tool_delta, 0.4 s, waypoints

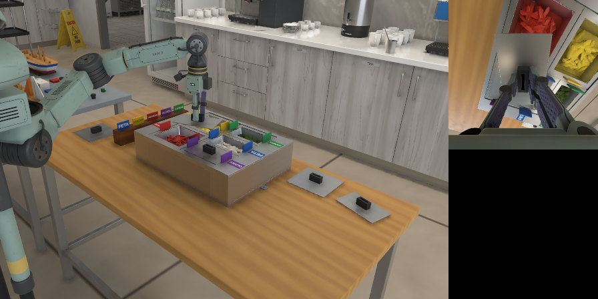R -83 522 1327, -1 100 -1, 35 1 94, 19. Base. Camera 750, 1 44 90, 100 -2 0

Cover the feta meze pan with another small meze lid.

R395538528498500542481
